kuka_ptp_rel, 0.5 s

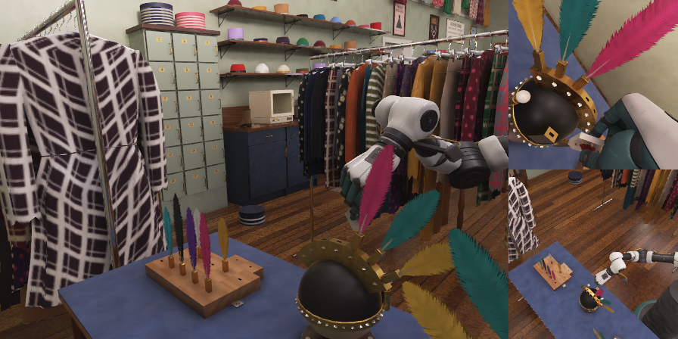R joints 37 50 89 -142 83 160, 548 -449 258, 5 -37 -93, 99 16 -1, 2, tips 15 34 125, 16 58 126, 7 44 68, -10 42 61, -22 40 55. Torso joints 332. Base. Camera 1083 20 506, -51 -83 -21, -84 53 -5

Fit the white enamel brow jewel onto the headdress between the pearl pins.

PTP_REL {A1 -0.45, A2 -1.86, A3 -0.24, A4 -1.11, A5 -1.05, A6 -0.46}
GRIP(0.0)
